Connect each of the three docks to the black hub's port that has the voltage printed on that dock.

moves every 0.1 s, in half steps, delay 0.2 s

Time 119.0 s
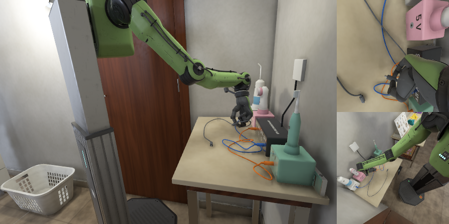C516 R574581438441559445566574508002t518535606i518558607m507545563r490543555e524516430

B500500518
R499498496
hold
hold
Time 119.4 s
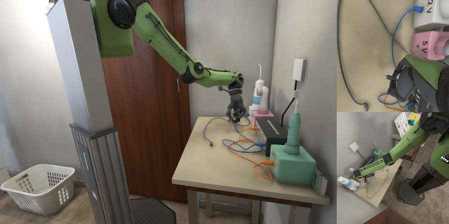C516 R574581453446559439565574514002t518535606i518558607m507545563r490543555e525516439

hold
hold
hold
hold
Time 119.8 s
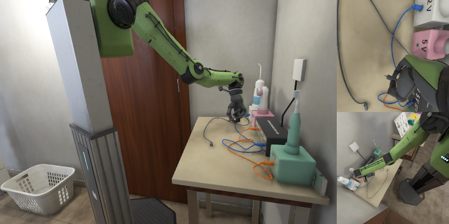C516 R574581451446559440565574514002t518535606i518558607m507545563r490543555e525516439

R504498502501508494500
R505496507500520488500
R509494511500534482500
R511492511499548474500
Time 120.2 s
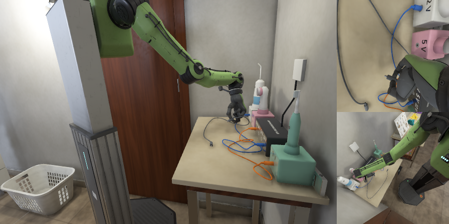C516 R574581452445560442568572511002t518535606i518558607m507545563r490543555e525516439

R512492514500562466500
R510494513501572462500
R510494513505574458500
R510496513508572455500
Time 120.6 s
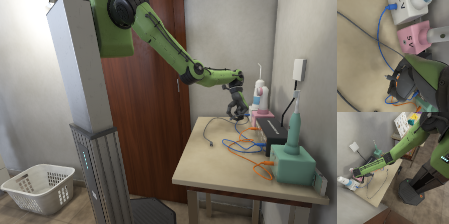C516 R576580455441571461579559487002t518535606i518558607m507545563r490543555e525516437

R510498515514572453500
R510500515518570452500
R510504515524568453500
R512506516530566454500
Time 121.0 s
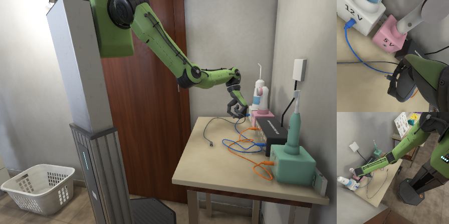C516 R579580460456590496576535446002t518535606i518558607m507545563r490543555e520520432

R512508516534566458500
R512510516539568463500
R512512518541570467500
R514516518544570471500
